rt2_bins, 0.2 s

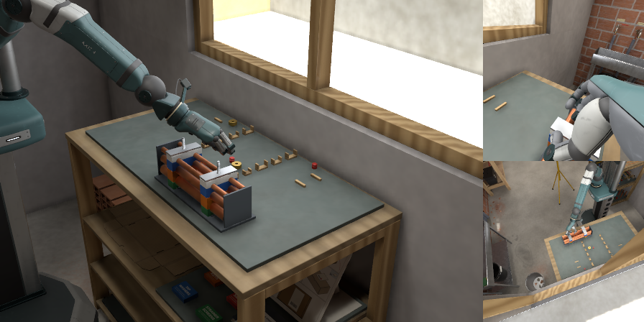R 551 519 175, -6 53 -85, 99 17 4, 27, tips 16 18 107, 16 75 108, 6 44 74. Base. Camera 1665 -190 853, -73 50 -47, 57 82 -1

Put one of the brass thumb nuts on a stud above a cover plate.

0 120 137 123 119 124 140 184 128 128 128 128 128 128 128 128 128 128 128 128
